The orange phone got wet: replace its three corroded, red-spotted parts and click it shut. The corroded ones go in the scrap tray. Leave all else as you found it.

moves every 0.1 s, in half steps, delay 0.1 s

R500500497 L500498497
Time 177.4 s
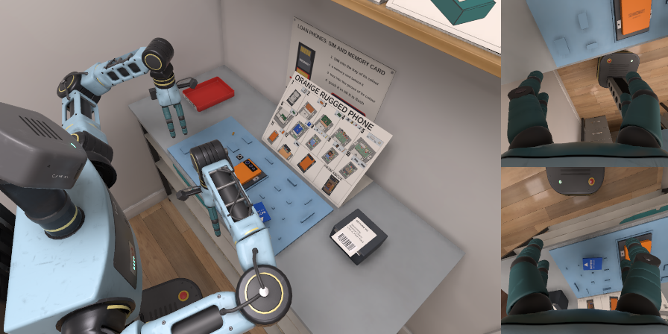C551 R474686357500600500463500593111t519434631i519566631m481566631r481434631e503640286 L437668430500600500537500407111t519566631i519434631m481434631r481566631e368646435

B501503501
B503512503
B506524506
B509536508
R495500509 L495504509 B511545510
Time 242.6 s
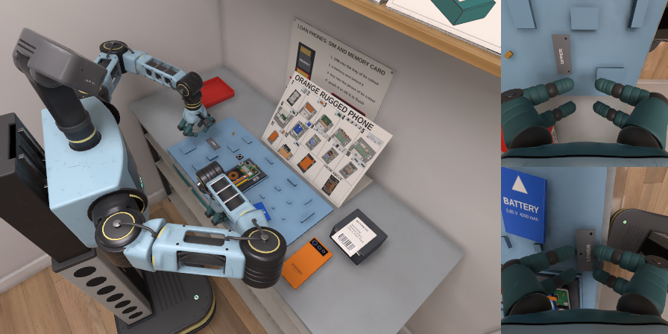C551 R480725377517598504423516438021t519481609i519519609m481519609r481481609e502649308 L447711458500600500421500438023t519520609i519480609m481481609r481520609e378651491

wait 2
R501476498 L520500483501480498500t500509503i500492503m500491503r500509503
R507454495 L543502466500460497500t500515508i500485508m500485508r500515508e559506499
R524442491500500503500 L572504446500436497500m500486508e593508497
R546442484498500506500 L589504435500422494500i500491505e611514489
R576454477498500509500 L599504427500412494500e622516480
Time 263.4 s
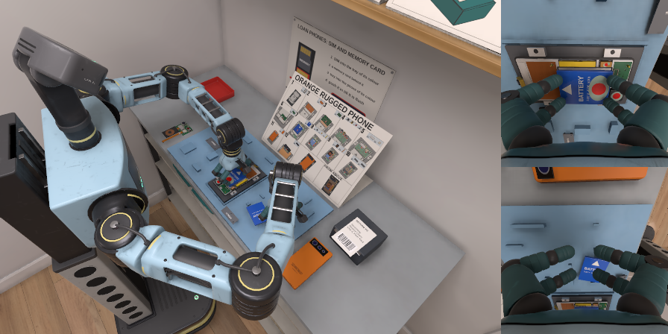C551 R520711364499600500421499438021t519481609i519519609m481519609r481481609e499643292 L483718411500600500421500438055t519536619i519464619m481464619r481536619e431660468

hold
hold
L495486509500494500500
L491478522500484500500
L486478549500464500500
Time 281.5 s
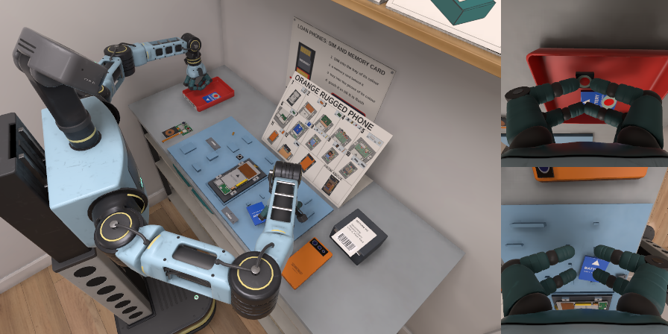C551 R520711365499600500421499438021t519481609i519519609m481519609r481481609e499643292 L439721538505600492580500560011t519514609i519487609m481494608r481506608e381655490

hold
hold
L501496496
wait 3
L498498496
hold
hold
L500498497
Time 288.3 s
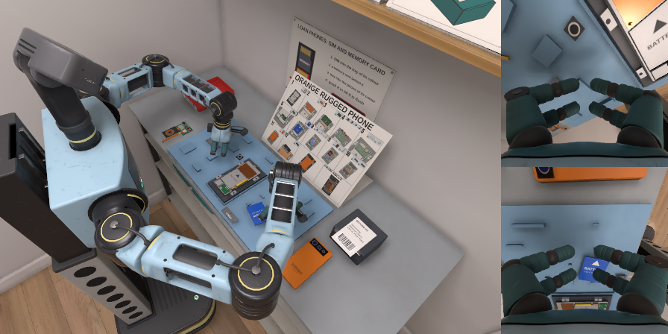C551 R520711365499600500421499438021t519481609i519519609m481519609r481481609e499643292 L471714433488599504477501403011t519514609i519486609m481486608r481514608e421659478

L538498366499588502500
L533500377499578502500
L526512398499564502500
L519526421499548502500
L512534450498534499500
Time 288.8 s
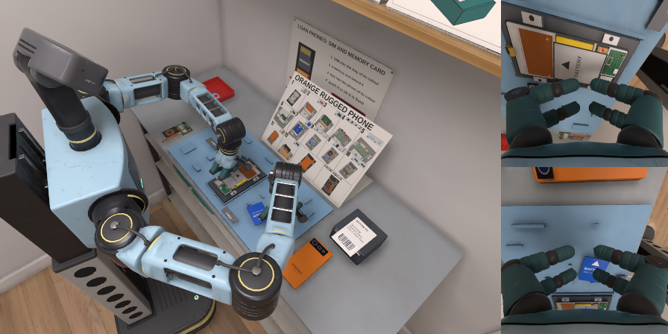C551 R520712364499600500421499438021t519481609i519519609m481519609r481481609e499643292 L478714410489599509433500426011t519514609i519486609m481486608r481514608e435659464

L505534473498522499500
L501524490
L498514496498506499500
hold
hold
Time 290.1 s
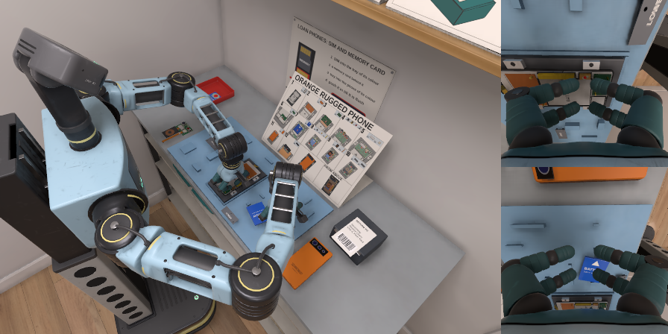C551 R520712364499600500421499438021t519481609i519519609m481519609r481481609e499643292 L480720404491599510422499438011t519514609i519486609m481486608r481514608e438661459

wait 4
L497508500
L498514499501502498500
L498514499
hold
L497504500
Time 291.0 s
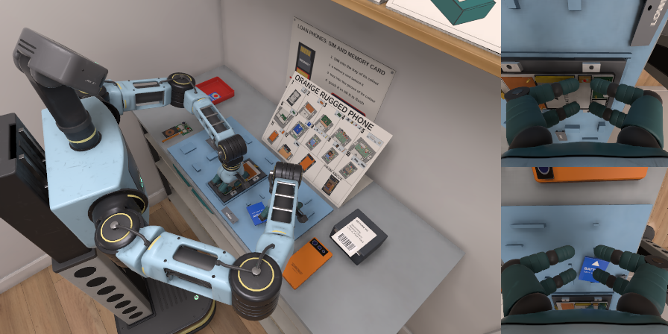C551 R520712364499600500421499438021t519481609i519519609m481519609r481481609e499643292 L480722404492599511421500439011t519514609i519486609m481486608r481514608e438662459

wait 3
Li500499501
Lt500499500i500500501m500501501r500499501
Lt500495500i500504501m500504501r500496501
hold
Lt500495500i500504501m500505500r500495500
Lt500495500i500501500m500505500r500495500
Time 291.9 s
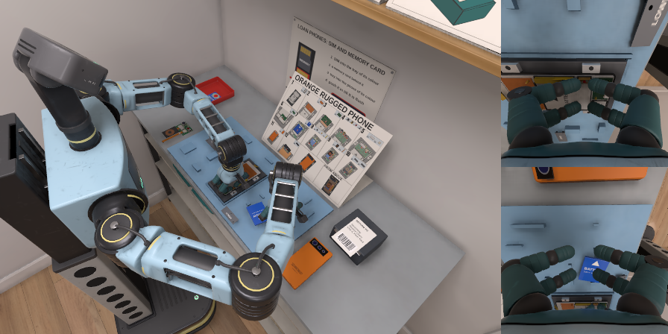C551 R520712364499600500421499438021t519481609i519519609m481519609r481481609e499643292 L480722404492599511421500439005t519511609i519489609m481489609r481511609e438662459

Lt500500499i500500499m500505500r500495500
Lt500499499i500502499m500501500r500499500
Lt500498498i500505497m500502498r500498498
Lt500496498i500506497m500503496r500497496
hold
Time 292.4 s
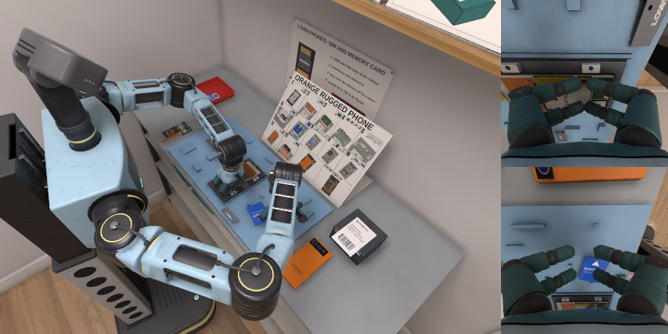C551 R520712364499600500421499438021t519481609i519519609m481519609r481481609e499643292 L480722404492599511421500439005t519510609i519489609m481493609r481507609e438662459

hold
L499498502
L499496502t500496497
L499492502
L497488500
L497484500
L497482500
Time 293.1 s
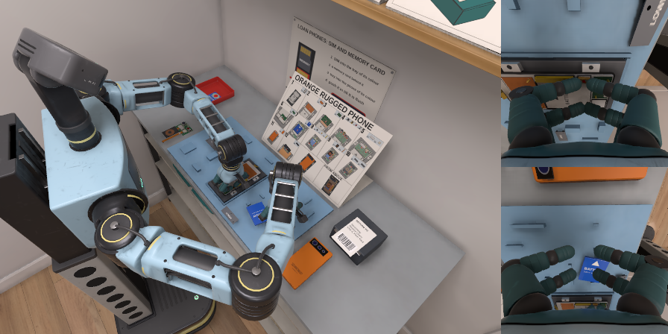C551 R520712364499600500421499438021t519481609i519519609m481519609r481481609e499643292 L480721404492599511421500439004t519510609i519489610m481494607r481506607e438661459

L497484500
hold
L497494500
Lt500496498i500507495
hold
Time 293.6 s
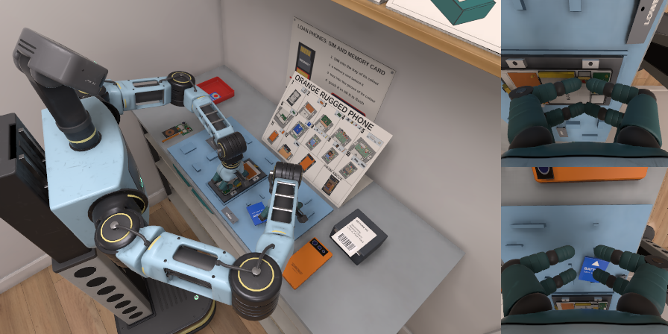C551 R520712364499600500421499438021t519481609i519519609m481519609r481481609e499643292 L480719404492599511421500439004t519509609i519489610m481494607r481506607e438661459

hold
L495482509500496500500
L491470519500490500500
L482468545500482500500
L472478574500474500500
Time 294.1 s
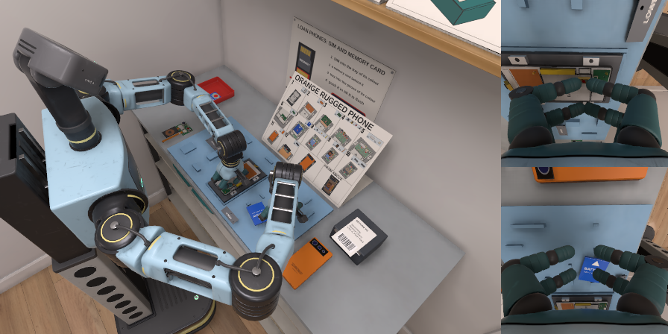C551 R521712364499600500421499438021t519481609i519519609m481519609r481481609e499643292 L479716405492599511423500436004t519509609i519489610m481494607r481506607e437659461

L461488602500464500500
L454494622502458501500
L449498634502452501500
L446498639502450501500
L445498641502448501500
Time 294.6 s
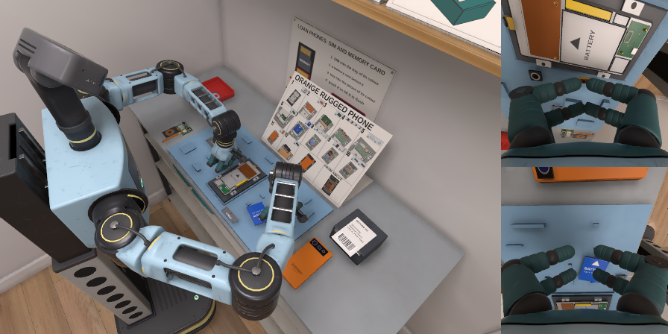C551 R520712364499600500421499438021t519481609i519519609m481519609r481481609e499643292 L472714426489599508441501419004t519509609i519489610m481494607r481506607e421658477

L445500641502448501500
L445500641502450501500
L447500642500450500500
L447498642500450500500
L447498642502448501500
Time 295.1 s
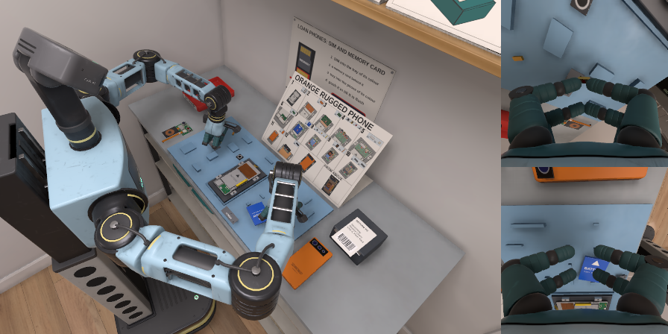C551 R520711365499600500421499438021t519481609i519519609m481519609r481481609e499643292 L463714451487599504469500405004t519509609i519489610m481494607r481506607e404656487

L445498641502448501500
L446498639502448501500
L446500639502450501500t500497499i500507494
L446498639503450500500
L446498639503450500500
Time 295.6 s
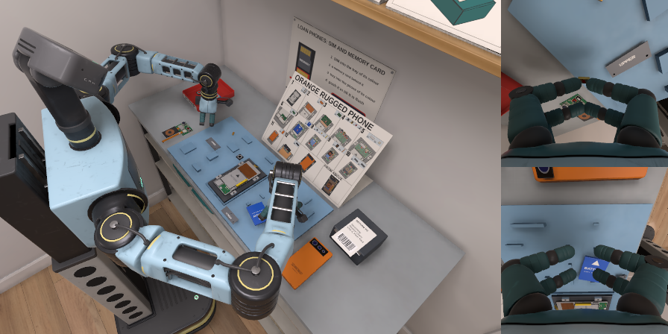C551 R520711365499600500421499438021t519481609i519519609m481519609r481481609e499643292 L453714481486599499507500400004t519510610i519489610m481494607r481506607e383653491

L446498639503450500500
L446498639502450501500
L446498637503450500500
L450498629503452500500
L452500618503458500500t500495496i500505497
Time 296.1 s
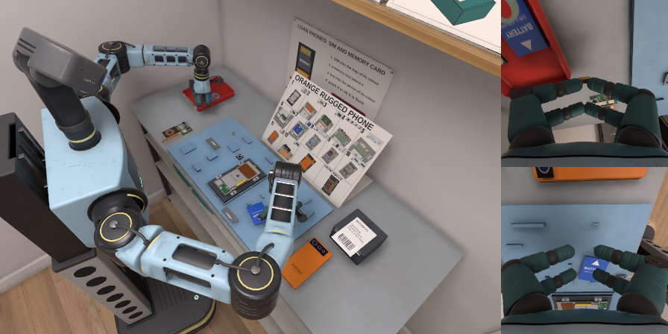C551 R520711365499600500421499438021t519481609i519519609m481519609r481481609e499643292 L443714509487599494540500408004t519511611i519490608m481494607r481506607e376652491

L462510597503466500500
L471522576503474500500
L482530548503482500500
L490532526
L494524510503494500500
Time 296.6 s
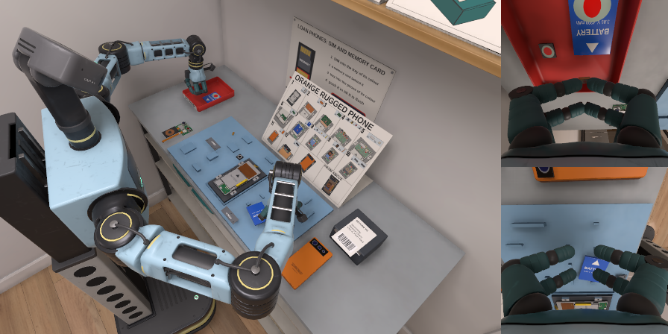C551 R520711365499600500421499438021t519481609i519519609m481519609r481481609e499643292 L437717526489599492558500419004t519510611i519490608m481494607r481506607e378653491

L497512503
hold
Lt500495496i500505498
hold
hold
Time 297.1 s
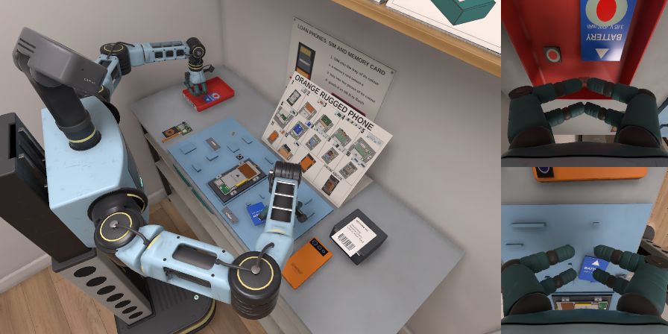C551 R520711365499600500421499438021t519481609i519519609m481519609r481481609e499643292 L436720527489599493559501420004t519510610i519489609m481494607r481506607e378653490

hold
L500498497
L502498494
hold
hold
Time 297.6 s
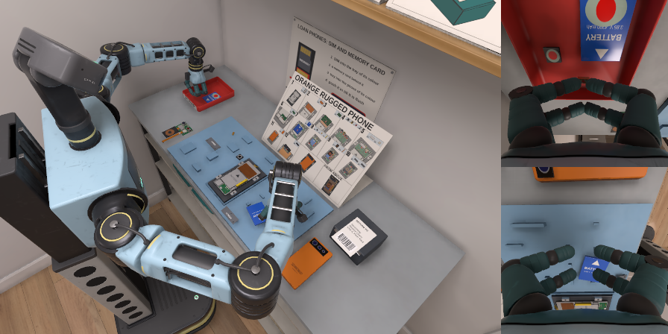C551 R520711365499600500421499438021t519481609i519519609m481519609r481481609e499643292 L436720526489599493559501420004t519509609i519488611m481494607r481506607e378653490

Lt500497498i500507495
hold
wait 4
L497516497
L497532497
L497542497
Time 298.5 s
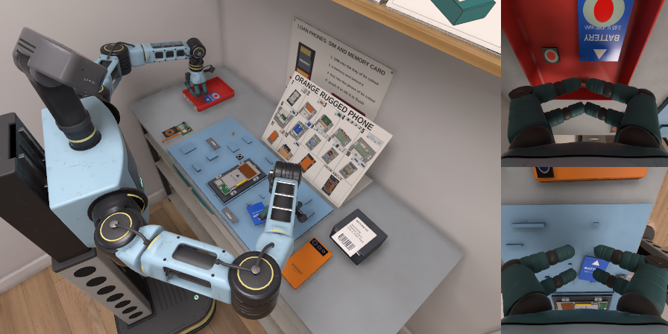C551 R520711365499600500421499438021t519481609i519519609m481519609r481481609e499643292 L437721526489599493559501420004t519509609i519488611m481494607r481506607e378654490

L497542497
L497534497
L497524497t500497499i500508494e506502500
Le507498501
hold
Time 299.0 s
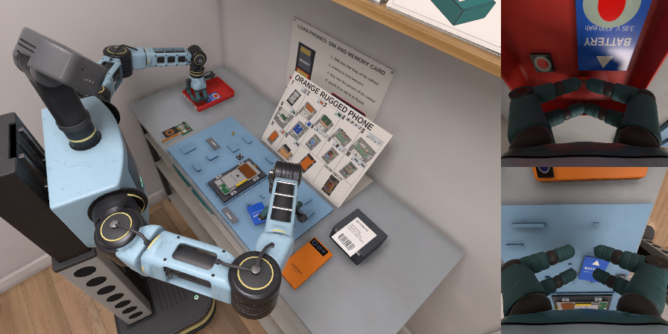C551 R520711365499600500421499438021t519481609i519519609m481519609r481481609e499643292 L436728526489599493559501420004t519509609i519488611m481494607r481506607e379655490

hold
L498500499
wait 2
Lt500498498i500504497m500501499r500499499
Lt500499500i500499500m500501500r500501500
Lt500502500i500498500m500498500r500502500
Lt500504500i500496500m500496500r500504500
Li500496500
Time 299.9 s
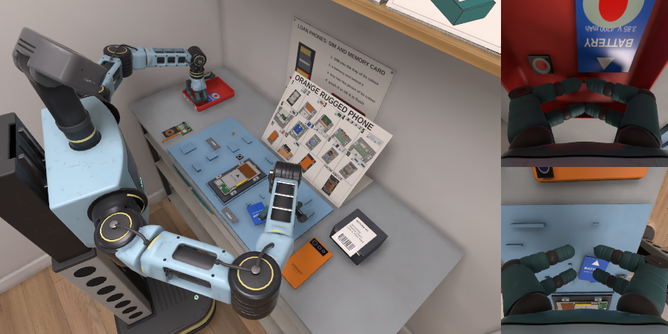C551 R520711365499600500421499438021t519481609i519519609m481519609r481481609e499643292 L436729526489599493559501420006t519510610i519488610m481493608r481508608e379655490

Lt500503500i500498500m500496500r500503500
L500498497i500501500m500497501r500503501
Lt500500499i500502499
L500496497m500498501
L500494497
L500492497
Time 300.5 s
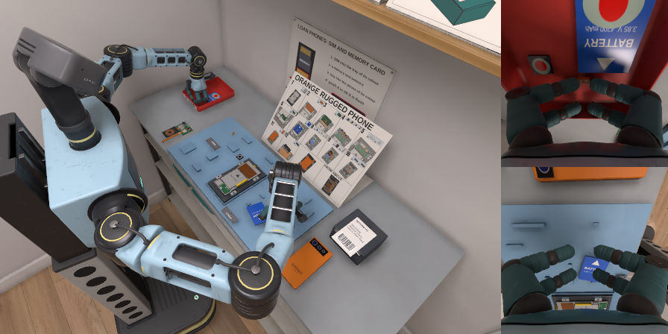C551 R520711365499600500421499438021t519481609i519519609m481519609r481481609e499643292 L436729526489599493559501420010t519513609i519487609m481488609r481512608e379655490

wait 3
L498498499
hold
hold
R486504507501472498500t500491503i500509503m500509503r500491503
R475508516501444498500t500480512i500520512m500520512r500480512
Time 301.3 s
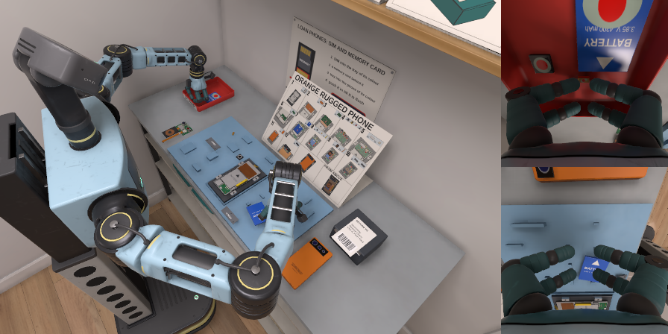C551 R520711365499600500421499438021t519481609i519519609m481519609r481481609e499643292 L436728526489599493559501420010t519513609i519487609m481487609r481512609e379655490

R466512523500422500500
R461514527500412500500e507498522
R459514528500410500500
R459514528500408500500
R459514528502408501500
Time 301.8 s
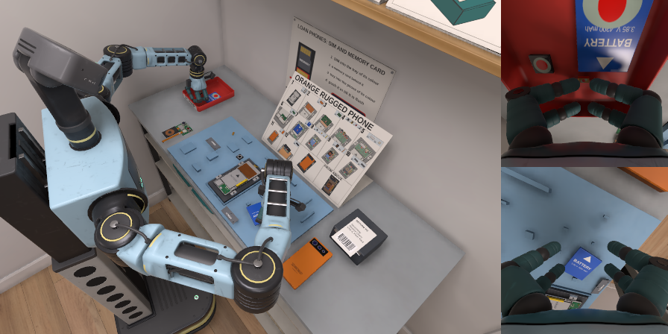C551 R515714369500600500457500410060t519462621i519538621m481538621r481462621e500644295 L436728526489599493559501420010t519513609i519487609m481487609r481512609e379655490

R459516528502408501500
R459520528502412501500
R458526527501418498500
R466530521501432498500
R478532513501446498500
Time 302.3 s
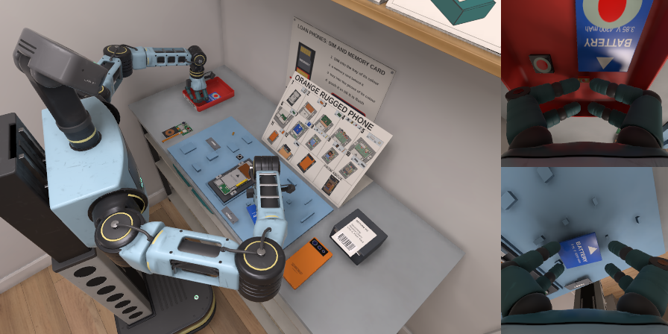C551 R506718376500600500522500402061t519461621i519539621m481538621r481461621e501646302 L436728526489599493559501420010t519513609i519487609m481487609r481512609e379655490

R488524505502466501500
hold
hold
hold
hold
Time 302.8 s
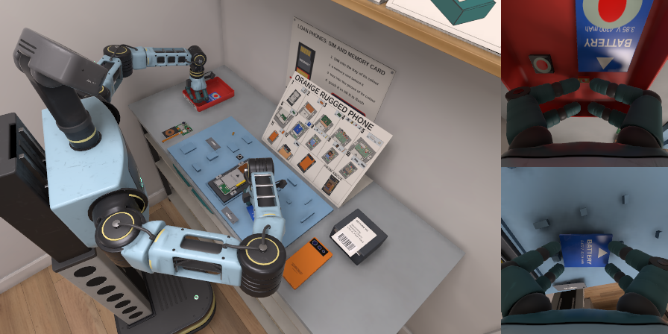C551 R504722377499600500540500408061t519461621i519539621m481538621r481461621e502647303 L436728526489599493559501420010t519513609i519487609m481487609r481512609e379655490

hold
hold
hold
R501500496
R502500494
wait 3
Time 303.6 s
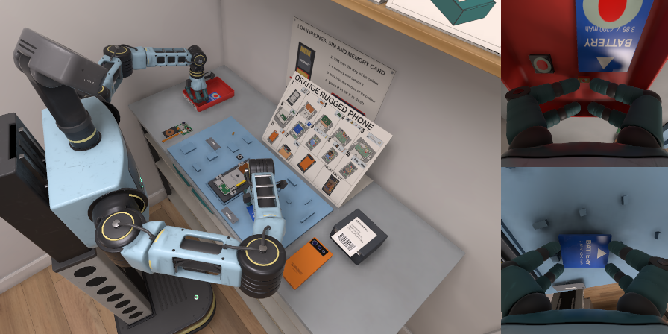C551 R504722377499600500540501408061t519461621i519539621m481538621r481461621e502647302 L436728526489599493559501420010t519513609i519487609m481487609r481512609e379655490

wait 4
R500508497498502499500
R500516497
R498516496
R497510497
hold
hold
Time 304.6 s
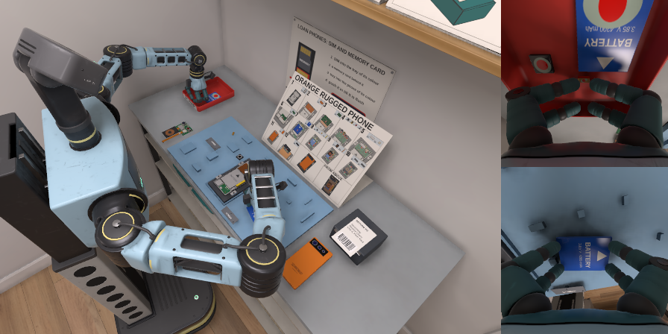C551 R505723377500600500539500408061t519461621i519539621m481539621r481462621e502648303 L436728526489599493559501420010t519513609i519487609m481487609r481512609e379655490

Rt500508494i500492494m500492494r500507494
hold
Ri500493494r500507494
Rt500501501i500497501m500497501r500501501
Rt500503501i500493500m500493500r500505501
Rt500506500i500490499m500489499r500509500
hold
Rm500490498
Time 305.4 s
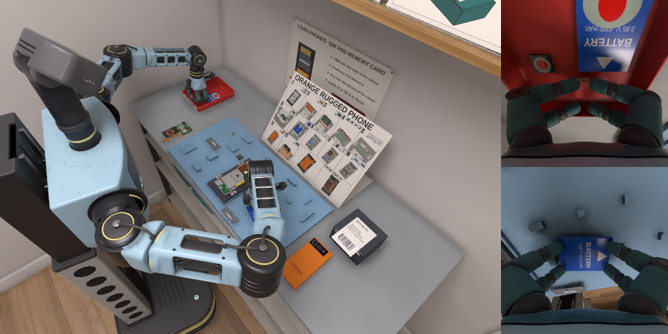C551 R504724377500600499539500408055t519465619i519536619m481536619r481464619e502648303 L436728526489599493559501420010t519513609i519487609m481487609r481512609e379655490

hold
R500500497
R500496497
R500490497
R498484499
R498478499
R498480499
R498484499
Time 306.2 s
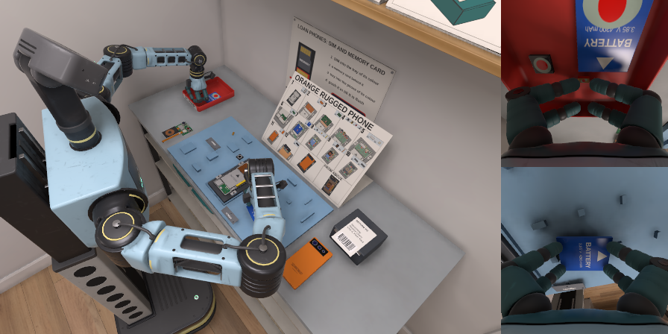C551 R504721377500600499539500408055t519464619i519536619m481536619r481464619e502647303 L436728526489599493559501420010t519513609i519487609m481487609r481512609e379655490

R500492497
R500496497
hold
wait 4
R495480503500482500500e502484507 Le501502498
R489462512500464500500
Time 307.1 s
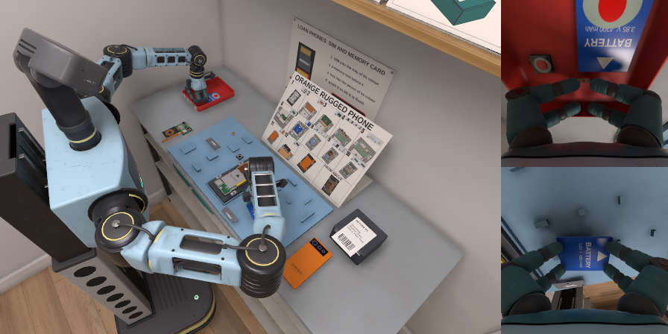C551 R504720377500600499541500409055t519464619i519536619m481536619r481464619e502646303 L436728526489599493559501420010t519513609i519487609m481487609r481512609e379655490

R478456528500446500500
R469464544500434500500
R464480553500424500500
R461490556500416500500
R460496558500412500500
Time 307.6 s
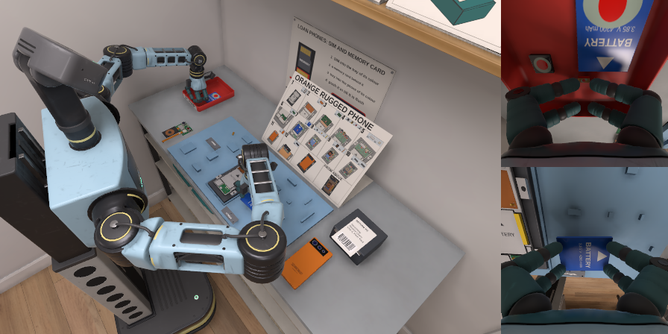C551 R500714384500600499572499431055t519464619i519536619m481536619r481464619e502643308 L436728526489599493559501420010t519513609i519487609m481487609r481512609e379655490

R458498556500410500500
R460498555502410501500
R460498555502410501500
R461498556502410501500
R461498556500410500500
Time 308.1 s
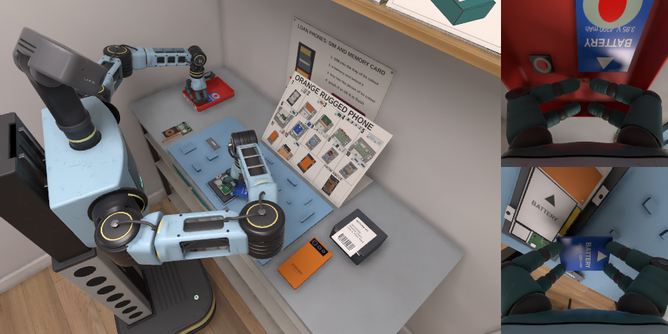C551 R493714395500600499599500484055t519464619i519536619m481536619r481464619e503644320 L436728526489599493559501420010t519513609i519487609m481487609r481512609e379655490

R461498556500410500500
R460500555500410500500e487498563
R461506553502418501500 Le503498500
R465512549502428501500
R474518536502444501500
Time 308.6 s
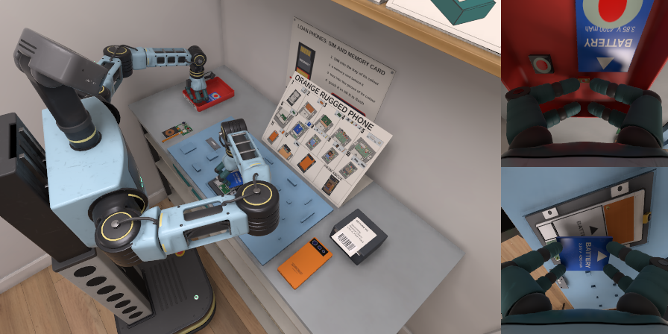C551 R485714407500600499591500542055t519464619i519536619m481536619r481464619e501644333 L436728526489599493559501420010t519513609i519487609m481487609r481512609e379655490

R484524521503458500500
R492520509501474498500
hold
hold
hold
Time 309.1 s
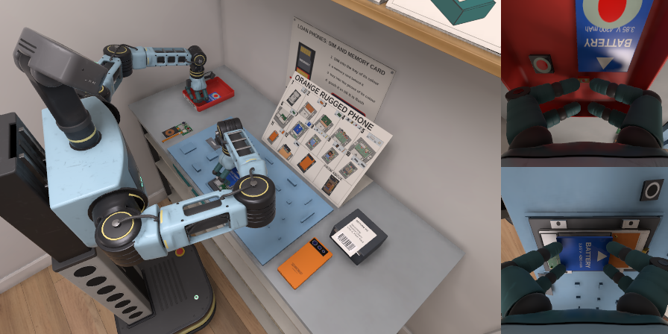C551 R483718411501600499578500562055t519464619i519536619m481536619r481464619e499646338 L436728526489599493559501420010t519513609i519487609m481487609r481512609e379655490

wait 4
R500500497502500501500
R500504497
R498506499
R498508499
R498508499
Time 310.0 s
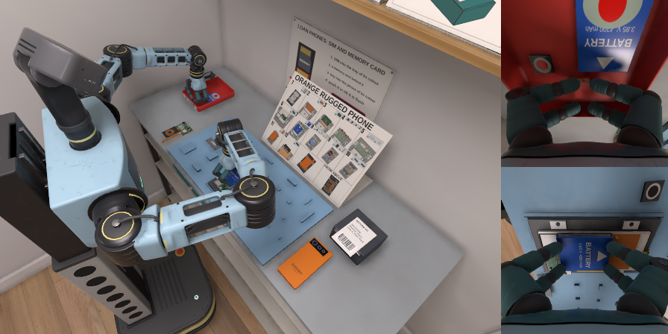C551 R483719411500600500578500563055t519464619i519536619m481536619r481464619e499647338 L436728526489599493559501420010t519513609i519487609m481487609r481512609e379655490

R498508496
R498506496502500501500
hold
hold
hold
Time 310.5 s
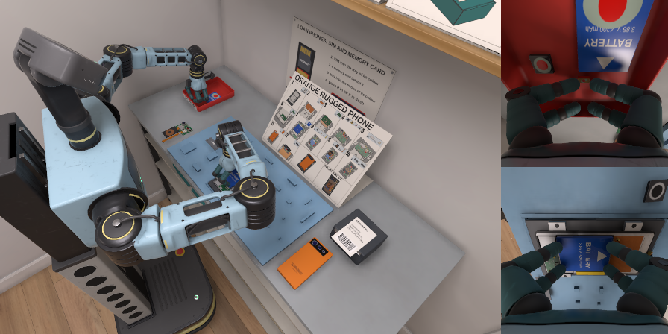C551 R483720411500600500578500563055t519465619i519536619m481536619r481464619e499647338 L436728526489599493559501420010t519513609i519487609m481487609r481512609e379655490

Rt500505498i500493499m500492498r500507498
Rt500502500i500498500m500497500r500502500
Rt500499501i500501501m500501501r500499501
R498498499
R498496499i500501501m500501501
Rr500499501
R500496497t500499500
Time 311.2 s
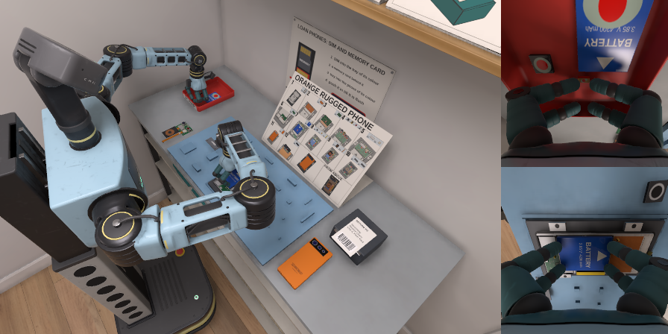C551 R483720411500600500578500563057t519464620i519537620m481537620r481464620e499647338 L436728526489599493559501420010t519513609i519487609m481487609r481512609e379655490

R500494497i500501500m500501500r500499500
R500492497
R500490497t500499500
R500488497
hold
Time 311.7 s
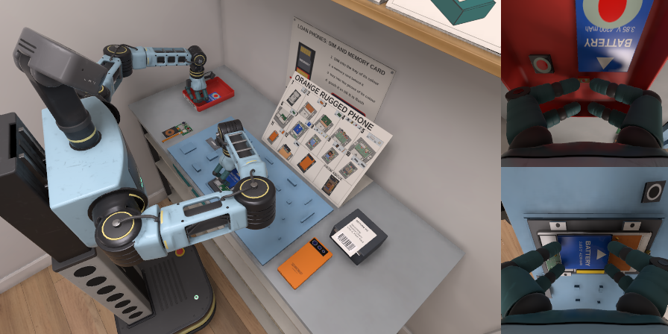C551 R483719411500600500578500563059t519462620i519538620m481537620r481462620e500647338 L436728526489599493559501420010t519513609i519487609m481487609r481512609e379655490

hold
hold
hold
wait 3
R499484504500526500500t500512490i500488490m500488490r500512490
R499472510500554500500
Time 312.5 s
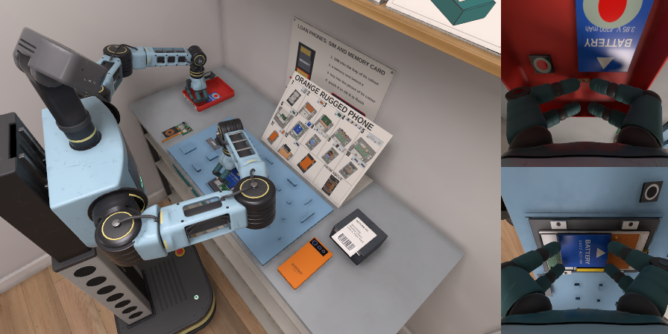C551 R483718411500600500580500561055t519465618i519536619m481535619r481465619e500646338 L436728526489599493559501420010t519513609i519487609m481487609r481512609e379655490

R499470523500576500500t500511491i500489490m500489490r500511490
R499478531500586500500t500509497i500491495m500492495r500508495
R501488535500588500500t500504499i500492498m500492498r500508498
R501494535500590500500t500505499i500497499m500497499r500503499
R499498534500590500500t500501499i500499499m500499499r500502499
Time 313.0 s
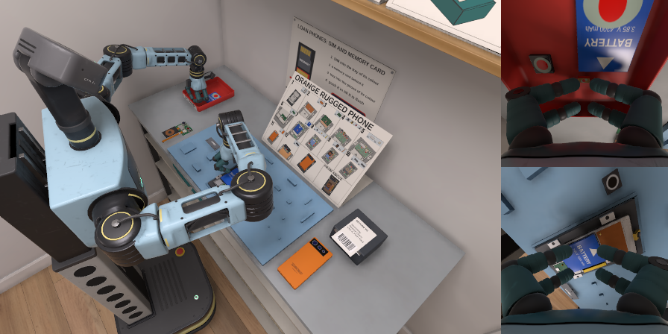C551 R483714417499600500599501510026t519479609i519521609m481521609r481479610e498645343 L436728526489599493559501420010t519513609i519487609m481487609r481512609e379655490

R499498531500590500500t500505498i500495497m500495497r500505497
R499500531500590500500t500501500i500499500m500499500r500501500
R499498531500590500500t500504498i500494497m500494497r500506497
R502498531501590498500t500499501i500501501m500501501r500500501
R502498531503590500500t500500501i500500501m500500501
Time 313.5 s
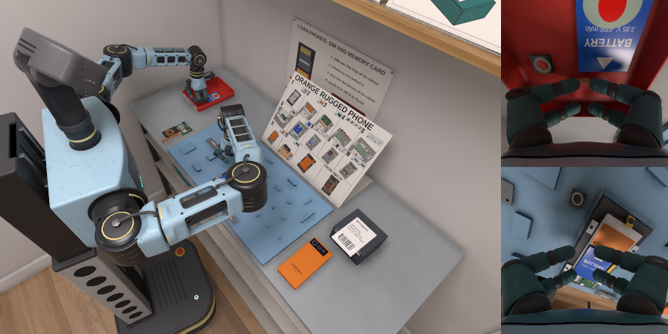C551 R483714423499600499590501456019t519482608i519518607m481518608r481483608e495646348 L436728526489599493559501420010t519513609i519487609m481487609r481512609e379655490

R500500530500590503500
R500500530500590506500
R499500531499590510500
R500498530502590513500
R500498530501590514500
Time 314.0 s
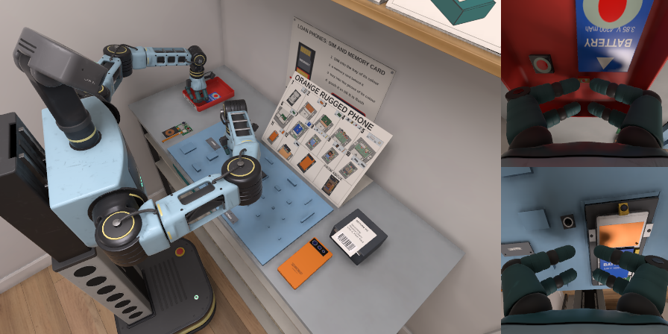C551 R483714431495600501543503410020t519482609i519519609m481519609r481482609e492647354 L436728526489599493559501420010t519513609i519487609m481487609r481512609e379655490

R503498530502590515500
R502498531502588515500
R502500531502588515500
R501502535500588516500
R501504538500590516500
